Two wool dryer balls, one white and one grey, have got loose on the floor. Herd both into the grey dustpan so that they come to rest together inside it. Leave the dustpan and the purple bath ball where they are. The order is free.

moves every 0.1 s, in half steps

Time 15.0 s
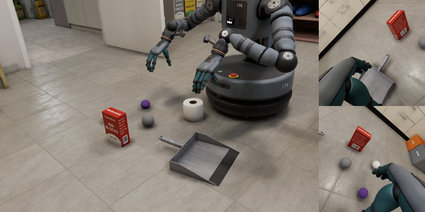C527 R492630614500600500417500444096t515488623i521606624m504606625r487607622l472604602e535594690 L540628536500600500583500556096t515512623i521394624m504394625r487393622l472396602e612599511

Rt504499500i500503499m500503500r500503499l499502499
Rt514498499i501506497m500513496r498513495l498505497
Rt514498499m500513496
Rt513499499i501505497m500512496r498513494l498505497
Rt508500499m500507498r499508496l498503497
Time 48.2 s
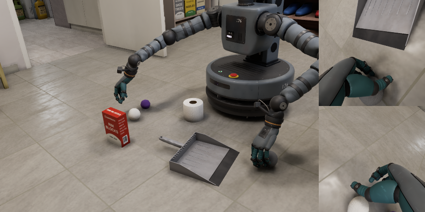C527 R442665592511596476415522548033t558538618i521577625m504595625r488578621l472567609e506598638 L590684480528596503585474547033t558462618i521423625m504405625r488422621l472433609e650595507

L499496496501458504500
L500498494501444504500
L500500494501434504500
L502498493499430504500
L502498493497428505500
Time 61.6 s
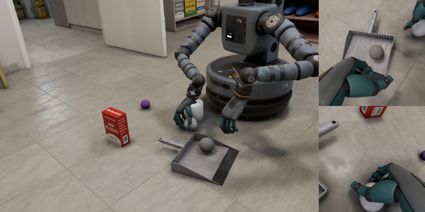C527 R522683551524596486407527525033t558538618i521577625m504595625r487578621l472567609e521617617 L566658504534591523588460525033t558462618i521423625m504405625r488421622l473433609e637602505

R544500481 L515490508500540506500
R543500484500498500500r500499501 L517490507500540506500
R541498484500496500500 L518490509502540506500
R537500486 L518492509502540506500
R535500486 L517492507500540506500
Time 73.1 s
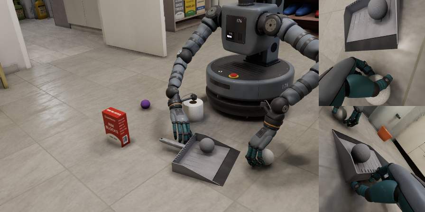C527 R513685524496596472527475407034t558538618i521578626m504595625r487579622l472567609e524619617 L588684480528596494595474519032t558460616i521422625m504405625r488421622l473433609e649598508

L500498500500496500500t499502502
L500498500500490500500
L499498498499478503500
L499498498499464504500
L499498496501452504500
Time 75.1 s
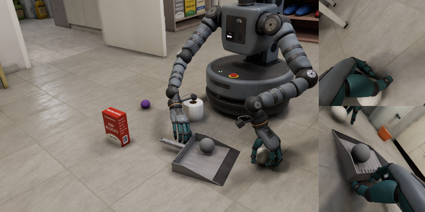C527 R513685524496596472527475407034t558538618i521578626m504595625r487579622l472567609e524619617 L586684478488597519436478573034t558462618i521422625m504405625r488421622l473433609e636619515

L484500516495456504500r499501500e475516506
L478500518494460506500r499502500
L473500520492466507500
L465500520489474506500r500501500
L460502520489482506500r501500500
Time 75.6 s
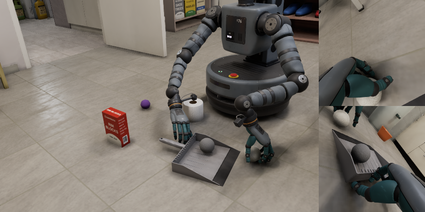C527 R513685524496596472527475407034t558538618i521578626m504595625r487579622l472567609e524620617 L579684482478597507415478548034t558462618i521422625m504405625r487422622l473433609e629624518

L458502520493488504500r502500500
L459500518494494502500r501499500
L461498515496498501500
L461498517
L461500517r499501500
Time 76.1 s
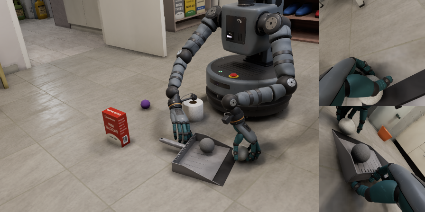C527 R513685524496596473527475407033t558538618i521578626m504595625r487579622l472567609e524620617 L567685487476597501413478544034t558462618i521421625m504405625r488421622l473433609e619627521

L461498515i500501500
Ri500500499 L461500517r499502500
Ri500501499 L463498516
Ri500502499 L463496516
L463494516r501500500
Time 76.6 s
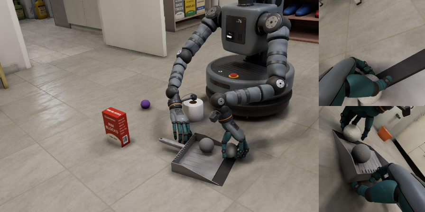C527 R513685524496596473527475407033t558538618i521578625m504595625r487579622l472567609e524620617 L558685491476597501413478544034t558462618i521422625m504405625r487422622l473433609e610628523

L463492516498500501500
Ri501501500 L461492515
Ri501499501 L461492515
Ri500499501 L466492511
Ri499498501 L473494509
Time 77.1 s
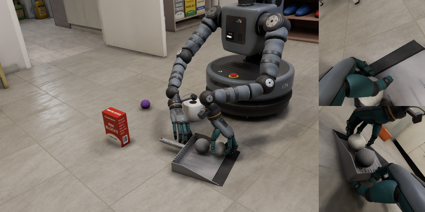C527 R513685524496596472527475407034t558538618i521578626m504595625r487579622l472567609e524620617 L547683495476597501413478544034t558462618i521423625m504405625r488422622l473433609e600627526

Ri499499500 L477494508
L481496506
L485498505
L487498504
L491498503
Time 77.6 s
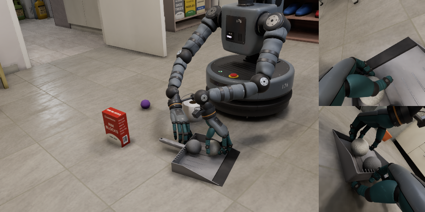C527 R513685524496596472527475407033t558538618i521577626m504595625r487579622l472567609e524620617 L542682497476597501413478544034t558462618i521423625m504405625r488422622l473433609e595626527

L494500502
hold
hold
hold
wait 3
L502498499
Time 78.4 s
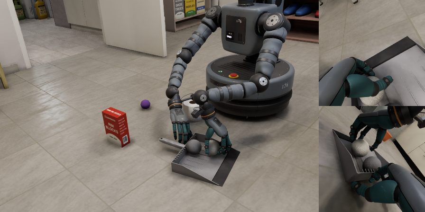C527 R513685524496596472527475407033t558538618i521577626m504595625r487579622l472567609e524620617 L541683497476597501413478544034t558462618i521423625m504405625r488422622l473433609e594625527

hold
hold
hold
R495498504 L508498497
R488496508 L515494493
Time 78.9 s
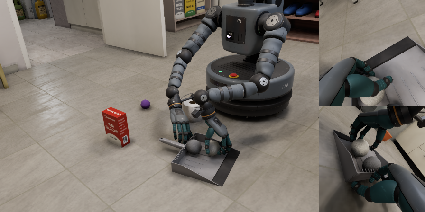C527 R512685524496596472527475407033t558538618i521577626m504595625r487579622l472567609e524620617 L542682497476597501413478544034t558462618i521423625m504405625r488422622l473433609e595626527

R483488518 L520484489503504501500e523496482
R482474527 L523472486505510503500
R482454535 L524454484510518505500
R483438539 L522438484515526506500
R488430540e456460557 L520430485515534506500
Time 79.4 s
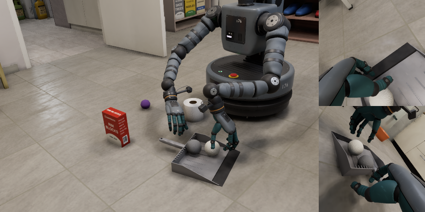C527 R508678531495596472527475407033t558538618i521577626m504595625r487579622l472567609e516616628 L547675494473596509419473551034t558462618i521423625m504405625r488422622l473433609e604624520

R491430537e461458549 L515430487515536506500
R494444527e476468535 L510444491511532503500
R497462518 L504460494508524499500
R501480508 L501480497
hold
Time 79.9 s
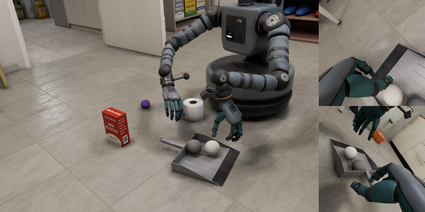C527 R506663539495596472527475407033t558538618i521577626m504595625r487579622l472567609e510608637 L550660491476594526436465568034t558462618i521423625m504405625r488422622l473433609e609619514

L501500502500500500500
hold
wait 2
R497494505t473485507m500483500r500499499l500512500 L504496499499504503500t474515507m500517500l500487500
R494488515502504499500t460474507i500506500m500488500r500505499l499518500 L509490495499510503500t461527507i500494500m500511500r500494500l500483500
R488478527503506497500t466471505i500511500m500497500r500511500l500518500 L514482491497518503500t466530505i500488500m500502500r500488500l499479499
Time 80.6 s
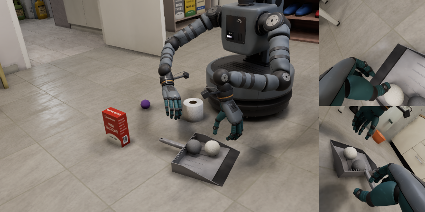C527 R505662540496596473526475407041t536525625i521579626m504583626r487579621l472578610e509607638 L551659491476593526439464571041t536475625i521421625m504417625r488421622l472422610e610619514

R483468539505510496500t482474500i500516500m500511500r500516500l501515498 L522472489496526506500t482526500i500484500m500488500r500484500l500482497e541478476
R478456556507514496500t492478499i500516500m500516500r501514500l501513497 L532458487495536504500t491521499i500486500m500484500r500483500l500485495e556458465
R474448568509518495500t495481498i500513499m500518499r501517500l501513495 L542446486494542500500t495519498i500486500m500483500r500484500l500487494e563446462
R471444573509520495500t497487498i500509499l500511495 L546438487492544496500r500491500e561442467
R473444570509520497500i500506499r500508500l500508496 L547436491492540494500i500494499r500493500e554438472
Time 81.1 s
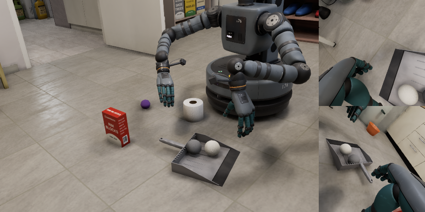C527 R499650556496598480511481403096t515490624i521601625m504604625r488604622l473600604e506598653 L561647488484595528467468589096t515510624i521398625m504396626r488396622l472400605e625607506

R478452560508520499500t500497499i500505499 L540444495493532492500i500497499l499496498e542450482
R484464547506516500500 L533456498495524491500l500497498
R489476531504510499500 L523470499496516495500m500499500
R494486519504506499500 L515482499497510497500
R499492509 L506492500
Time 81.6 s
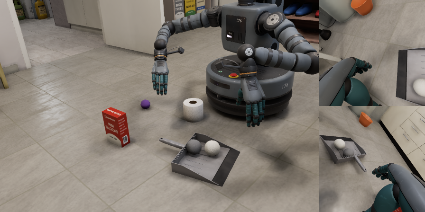C527 R495641567495599486498486401096t515488623i521606624m504606625r488606622l472604602e507591663 L569637487495597525485474595096t515512623i521395624m504394626r488393622l473399604e633599503

L502496499
hold
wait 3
R499500498
hold
hold
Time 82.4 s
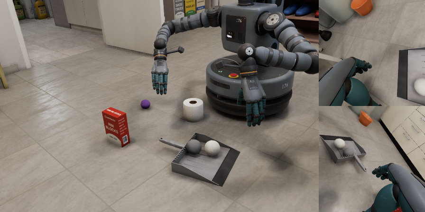C527 R494641567495599486498486401096t515488623i521606624m504606625r488606622l472604602e507591663 L569636487496597525485474595096t515512623i521395624m504394626r488393622l473399604e633598503

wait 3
R503500501
hold
hold
R500500500
hold
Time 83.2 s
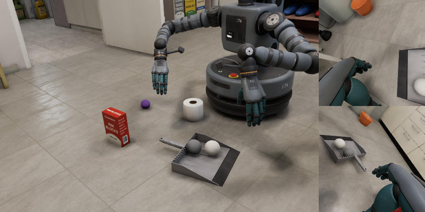C527 R495641567495599486498486401096t515488623i521606624m504606625r488606622l472604602e507591663 L569636487496597525485474595096t515512623i521395624m504394626r488393622l473399604e633598503

hold
hold
hold
hold
hold
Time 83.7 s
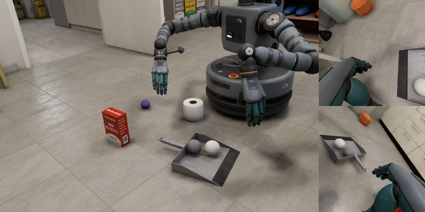C527 R495641567495599486498486401096t515488623i521606624m504606625r488606622l472604602e507591663 L569636487496597525485474595096t515512623i521395624m504394626r488393622l473399604e633598503

done
